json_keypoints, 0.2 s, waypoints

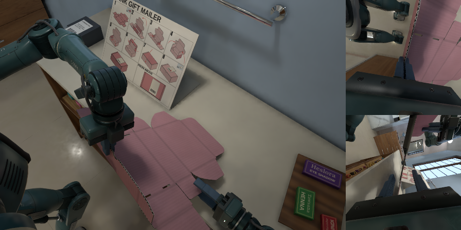R 476 -275 86, -17 99 0, -1 0 100, 46. L 327 -90 213, -22 0 -98, 98 -1 -22, 2. Base. Camera 265 -432 771, 37 47 -80, 78 -62 0
{"right": {"points": [496.1, -393.1, 86.9, 476.2, -274.9, 53.2, 475.6, -274.8, 119.7]}, "left": {"points": [353.2, -89.0, 329.9, 337.8, -89.6, 210.4, 315.9, -89.4, 215.3]}, "base": [0.0, 0.0, 0.000]}

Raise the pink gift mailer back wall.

{"right": {"points": [502.7, -352.4, 87.9, 474.6, -235.9, 54.2, 474.0, -235.7, 120.7]}, "left": {"points": [353.6, -88.8, 329.8, 336.8, -89.5, 210.6, 317.3, -89.3, 215.0]}}
